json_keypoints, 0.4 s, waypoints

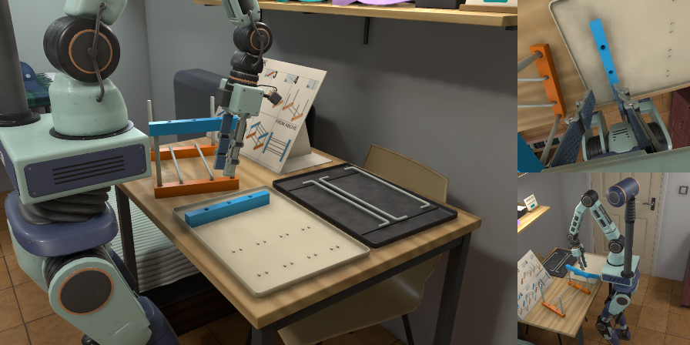R 306 -14 121, -26 2 -97, -5 -100 0, 36. Base. Camera -189 -873 498, 52 77 -37, 83 -56 0
{"arm": {"points": [336.9, -16.2, 236.7, 307.3, 14.0, 121.0, 304.3, -42.0, 120.7]}, "base": [0.0, 0.0, 0.000]}

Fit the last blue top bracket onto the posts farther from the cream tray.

{"arm": {"points": [335.0, -36.2, 176.7, 303.9, -8.3, 60.8, 304.4, -64.4, 60.7]}, "base": [-0.1, 0.0, 0.000]}
